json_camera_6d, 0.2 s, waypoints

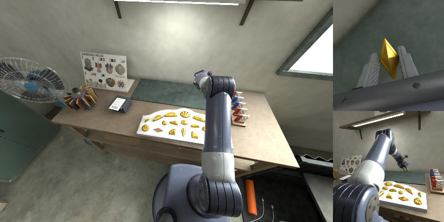R 300 -196 943, 34 14 93, 79 49 -36, 33. Base. Camera 707, 0 -61 -79
{"arm": {"position": [0.300, -0.196, 0.943], "rotation": [0.510, -0.858, -0.055, 0.790, 0.493, -0.365], "gripper": 0.033}, "base": [0.000, 0.000, 0.000]}

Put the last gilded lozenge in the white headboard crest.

{"arm": {"position": [0.256, -0.161, 0.912], "rotation": [0.593, -0.802, -0.068, 0.712, 0.562, -0.422], "gripper": 0.030}, "base": [0.000, 0.000, 0.000]}
